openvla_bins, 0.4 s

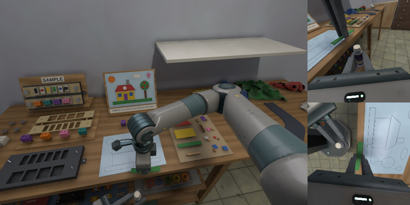R -37 276 556, 0 78 63, -7 -62 78, 19. L -57 378 533, 70 -4 72, 64 48 -60, 27. Base. Head -12 39. Camera 1405, 0 -78 -63

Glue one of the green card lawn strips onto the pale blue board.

129 119 149 128 117 118 22 128 128 128 128 128 128 1 128 128 128 128 128
